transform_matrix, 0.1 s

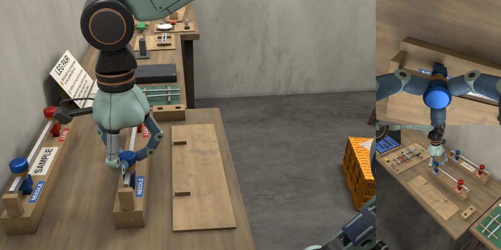R 596 -47 99, 0 -1 -100, -43 -90 1, 24, tips 0 -21 131, 17 9 132, -17 10 132. Camera 617 491 477, -21 -84 -50, -97 26 -3
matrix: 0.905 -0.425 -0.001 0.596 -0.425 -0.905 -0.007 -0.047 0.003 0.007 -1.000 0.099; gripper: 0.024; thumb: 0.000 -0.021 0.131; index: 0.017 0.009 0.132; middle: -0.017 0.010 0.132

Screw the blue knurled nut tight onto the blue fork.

matrix: 0.578 -0.816 -0.004 0.596 -0.816 -0.578 -0.006 -0.047 0.003 0.007 -1.000 0.097; gripper: 0.009; thumb: 0.000 -0.015 0.129; index: 0.009 0.004 0.127; middle: -0.010 0.005 0.128
